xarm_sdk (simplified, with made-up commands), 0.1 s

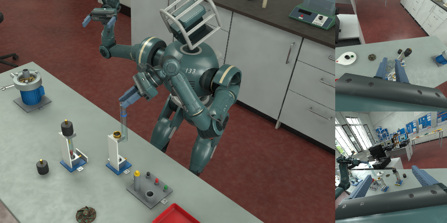R 252 -373 448, 92 37 -8, 36 -93 -11, 110. L 562 52 390, 66 -46 -60, -57 -82 1, 23. Base. Camera 1324 735 1151, -66 -43 -62, -58 82 5
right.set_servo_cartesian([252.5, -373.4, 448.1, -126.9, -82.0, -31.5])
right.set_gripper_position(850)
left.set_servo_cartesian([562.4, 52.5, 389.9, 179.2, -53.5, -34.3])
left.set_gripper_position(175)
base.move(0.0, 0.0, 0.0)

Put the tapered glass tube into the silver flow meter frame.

right.set_servo_cartesian([252.4, -373.4, 448.6, -126.8, -82.0, -31.5])
left.set_servo_cartesian([554.7, 21.9, 389.2, 179.3, -53.6, -35.6])
left.set_gripper_position(105)
base.move(-0.1, 0.0, 0.0)
